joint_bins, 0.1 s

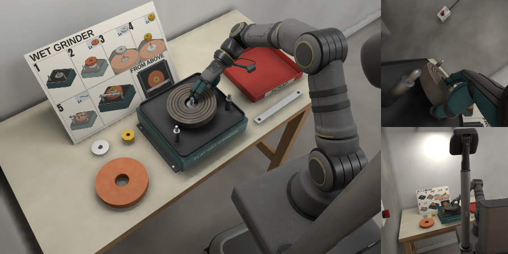R joints 9 40 10 87 49 82 -128, 458 144 113, -11 36 -93, -28 88 38, 50, tips 13 10 105, 19 72 105, 5 72 105. Torso joints 503. Base. Camera -126 464 881, 52 -25 -81, -42 -91 2

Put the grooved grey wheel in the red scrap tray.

124 125 127 128 123 125 132 107 128 129 128 128 127 128 128 128 128 128 128 128 128
